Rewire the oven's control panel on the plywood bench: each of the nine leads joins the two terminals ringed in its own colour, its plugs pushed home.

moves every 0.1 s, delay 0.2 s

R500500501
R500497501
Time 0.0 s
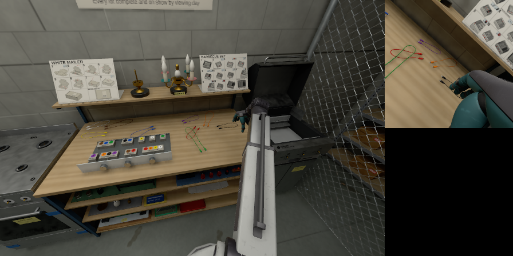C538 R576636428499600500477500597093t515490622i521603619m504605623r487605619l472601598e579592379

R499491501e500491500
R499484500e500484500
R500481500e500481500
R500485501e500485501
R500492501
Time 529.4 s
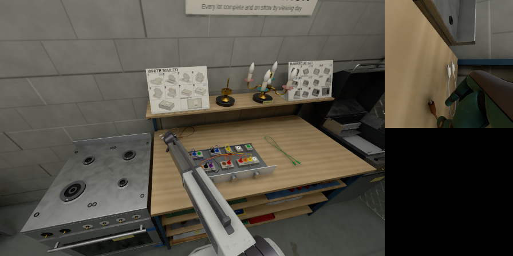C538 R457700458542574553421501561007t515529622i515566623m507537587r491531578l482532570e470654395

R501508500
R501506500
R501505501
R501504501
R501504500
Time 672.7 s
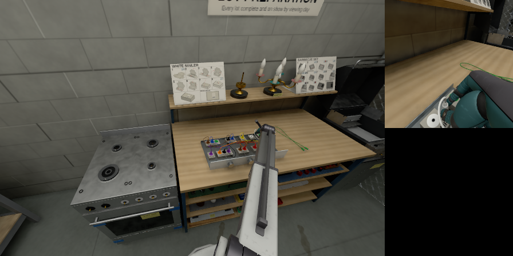C538 R633682466472583548586500551000t515544622i516565623m506533572r493529564l483531557e613640404

hold
R496505505501500502500t501512495i501491498m500499501r500500499l501500502
R493511511503500503500t502516493i502487497m501499500l501500501
R491513513503500504500i502486497m501499499l501500500
R491512512503500504500r499500498
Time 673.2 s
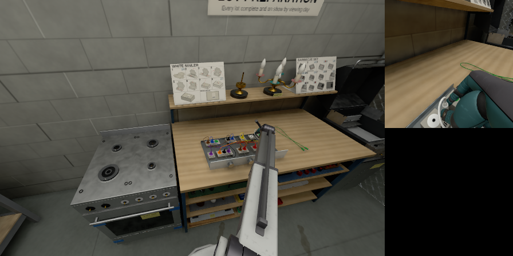C538 R632684467470582549586501551000t515544622i516566623m506533572r492530565l483530558e613642405

R494511507m500499498
R498511502
R499508500
R500505501
R500502501
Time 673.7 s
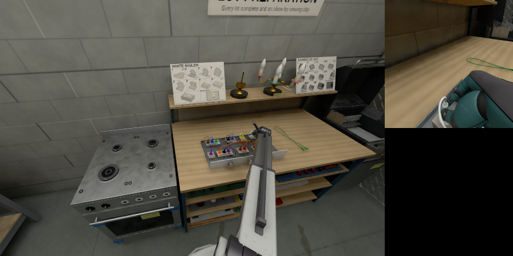C538 R629690471467579552586503551000t515544622i516565623m507533572r492529564l483530557e612648407

hold
hold
R499501500
R499503499
R499504500t501514493i502488497l501501500
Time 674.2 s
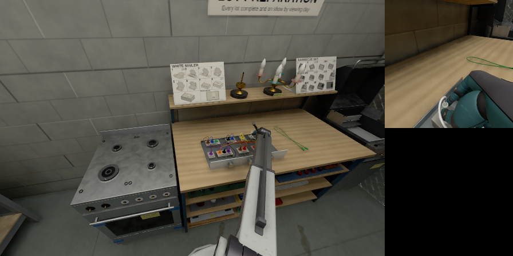C538 R629691471467579552586503551000t515544622i516565623m506533572r492529564l483530557e612649407

R499504500
R499505500t501514494i501488498
R499507500t501513495
R500508501t501513494i501486497
R499508501t501516493i502484496
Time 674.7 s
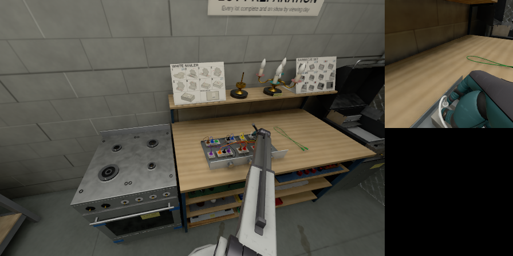C538 R629693471467579552586502551000t515545621i516566623m506533572r492529564l483531557e612651407

R499507501t501519491i502482495
Rt501520490i503479494
Rt502522488i504477493
Rt502524487i504475492
Rt501519491i503481495
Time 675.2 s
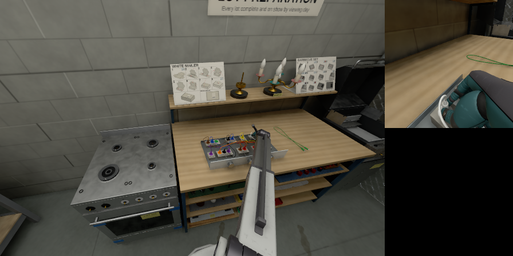C537 R628690474466579552586502552000t515545621i515565623m506533572r492530564l483531557e611648410

R499503501t500506498i500493499m500500499l501500500
R499502501t500499500i500501500m500500501r500500499l500500501
R499501501t500499500m500499500r500500501l500500501
Rt500499500m500499500r500500501l501500500
Rt500499500i500501500r499500500l501500500
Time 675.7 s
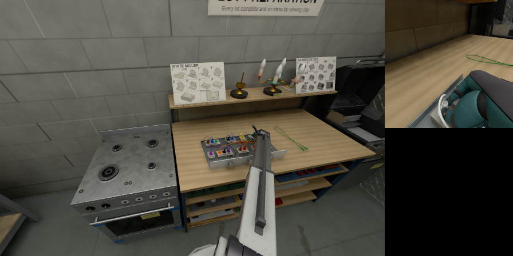C537 R628690474466579552586502552000t516545622i516567623m506533572r492529564l482531557e611648410

R499500501t500497500i500503500r500500499
Ri500503500
Ri500502500
Rt500495500m500500504r500500503l500500505
Rt500492500m500500507
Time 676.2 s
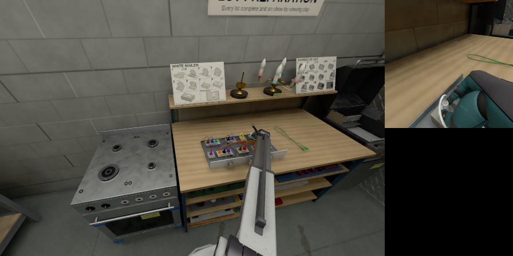C538 R629695471467579552586503551000t516541622i515570623m506533572r492529565l482531557e612652407

R500498499t500491500m500502510r499501510l500501509
R504488493t500491500i500501500m500502508l500501505
R509475486t499493500m500502506r499501507
R508458482499500499500t500496500i500499500m500502504r500501503l501500505
R505447479498500499500t500499500m500501503r500501503l500501505
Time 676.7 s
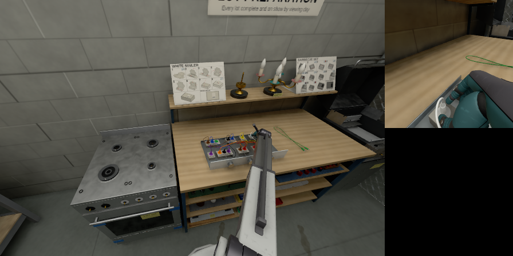C538 R631689468467579552586503551007t515530622i515571623m507534583r491530575l482532565e613647404

R499454467495502497500i500497500m500501503l500501505
R495467453491505495500i500497500m500501502
R494483443488506494500i500497500
R495496439487507493500
R495506439487508494500
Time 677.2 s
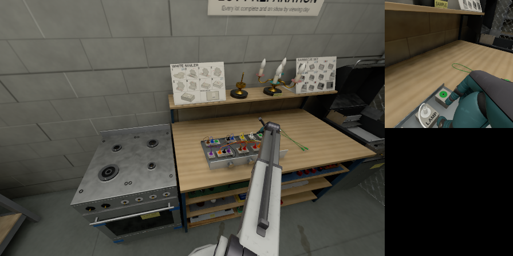C538 R631670450474585545589502546008t515529622i515568623m507536586r491531578l482532570e610629393

R495512439486508494500
R496517439486509494500
R497520440486509495500
R496522441486509495500
R496522443487509495500
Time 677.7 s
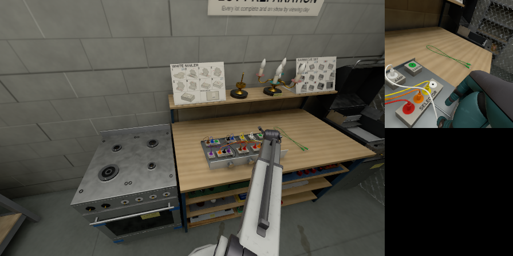C537 R629672416490596525595502532007t515529622i516566623m507536587r491531578l482532570e596623370

R496524450488507496500
R496525460490506497500
R497525477493504498500
R498523491
R499515499
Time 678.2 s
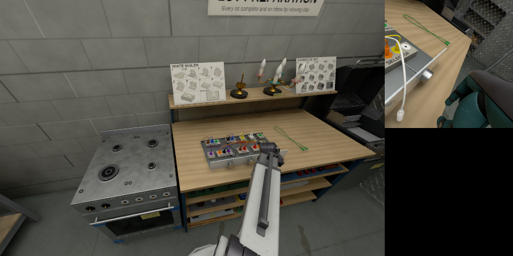C537 R627683393498600509598500520007t515529622i516566623m507536587r491531578l482532570e590630359

R500505501
hold
hold
R496504506504495503500
R493508512508491507500
R493510515510490508500
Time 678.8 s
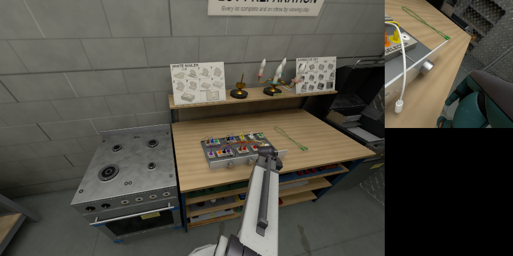C537 R627688391498600507598500520007t515529622i516566623m507536587r491531578l482532570e589634358

R493510516510490508500
R492510515510489509500
R492510515510489509500
R492510515510490508500
R493509515510491508500
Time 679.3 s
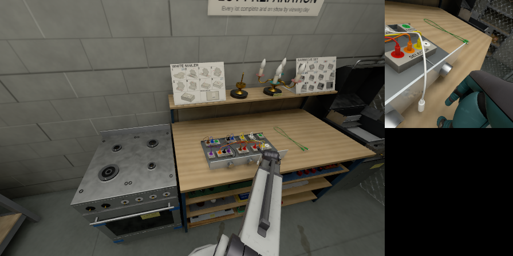C537 R623693399482596521592509538007t515529622i516566623m507536587r491531578l482532570e594638354

R493506513507494505500
R494503510
R495501508
R496501506
R498501504
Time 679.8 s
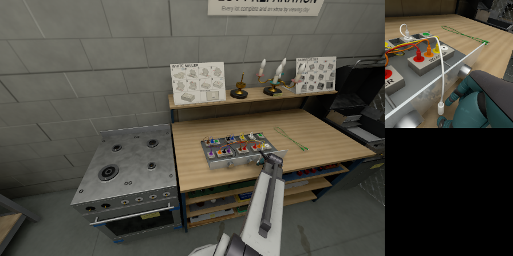C537 R619696406469590531585512550007t515529622i516566623m507536587r491531578l482532570e598644354

R498501503
R499500502
hold
hold
hold
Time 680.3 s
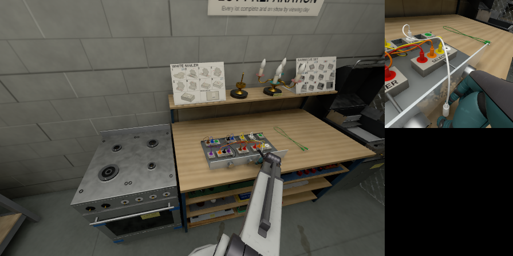C537 R618696408469590531585512550007t515529622i516566623m507536587r491531578l482532570e598644355

Rt500502500i500496499
Rt500504500i501495499
Ri500497499
Rt500504500i500501500
Rt499504500i499503501
Ri499504501
Rt500504500i500507501
Rt500504500i500506500
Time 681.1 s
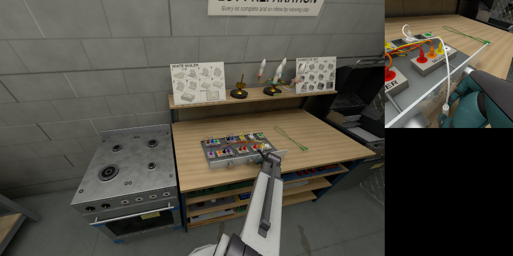C537 R618696408469590531585512550001t515534622i516564622m507536587r491531578l482532570e598644355

Ri500504500
Rt500503500
Rt500503500
Rt500503500
Rt500503500i500502500
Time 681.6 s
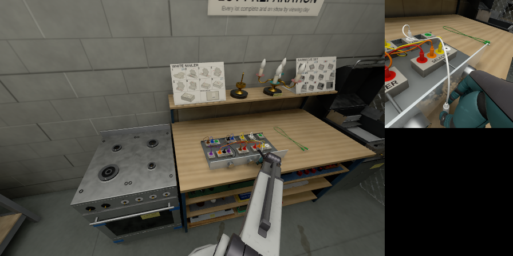C537 R618696408469590531585512550000t515539622i515570623m507536587r491531578l482532570e598644355

Rt500504500
hold
Rt500501499
Rt500504498i500496500m500498497r500499497l501500499
Rt500502499i500501500m500499500r500500499l500500501
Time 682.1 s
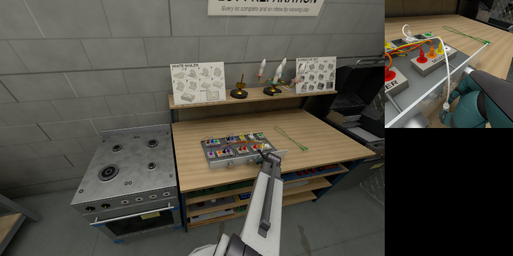C537 R618696408469590531585512550000t515540623i515572623m506537587r491531578l482532570e598644355

Rt500503500i500498500
Ri500496500
Rt500504500i500497500
Ri500496500
Ri500495499
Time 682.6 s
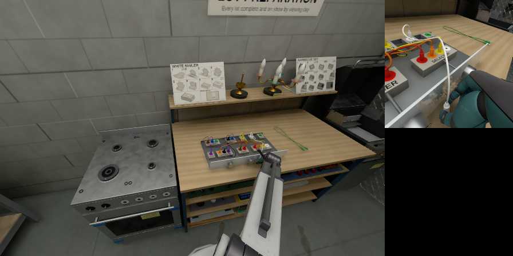C537 R618696408469590531585512550000t516540623i515570623m506537587r491532578l482532570e598644355

Rt499504499i500494499
Ri500496500
Rt500506497i500499500m500499499l501500500
Rt501511495i501496499m500498496r500499497l501500498
Rt501515493i501491498r500499496l502499496
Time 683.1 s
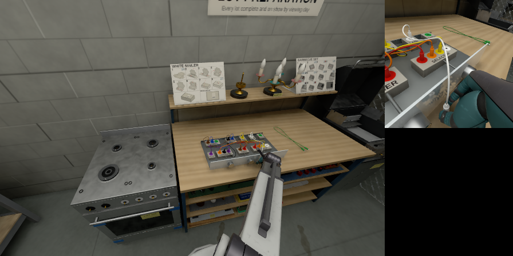C537 R618696408469590531585512550000t516540624i515564622m506537587r491532578l482532570e598644355

R499499501i502490498m500498496r500499496
R499498501t500512495m500498496r500499496l502500496
R500496501m500498496r500499496l502500496
R500495501i501489498m500498496r500499496
R500493501m500498496r500499496l501499496
